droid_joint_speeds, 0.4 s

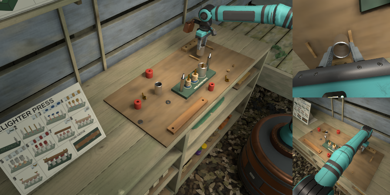R joints 12 14 91 0 75 7, 779 -154 101, 0 0 -100, 34 94 0, 47. Camera 514 1213 960, 31 -64 -70, -90 -44 0

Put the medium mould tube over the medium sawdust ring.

[-0.25, -0.12, -0.04, -0.01, 0.16, 0.81, 0.66]
